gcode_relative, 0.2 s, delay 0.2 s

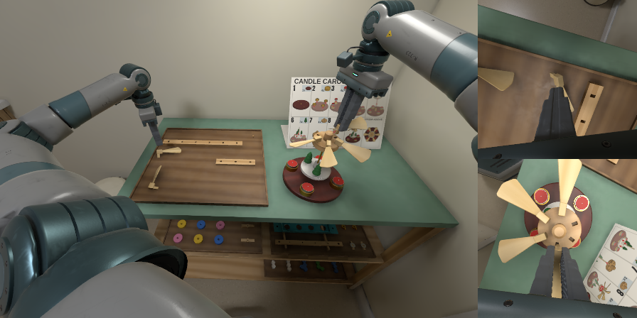R 700 140 241, 0 0 -100, 58 81 0, 11. L 385 704 81, 1 0 -100, 47 88 0, 0. Base. Head 40 43. Camera 118 58 567, 56 47 -68, 64 -77 0

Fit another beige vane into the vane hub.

T1 G91 G1 X0.0 Y0.0 Z0.0 A0.0 B0.0 C0.0 S0.2
T2 G91 G1 X-0.4 Y-0.2 Z-10.4 A0.0 B0.0 C0.0 S0.1
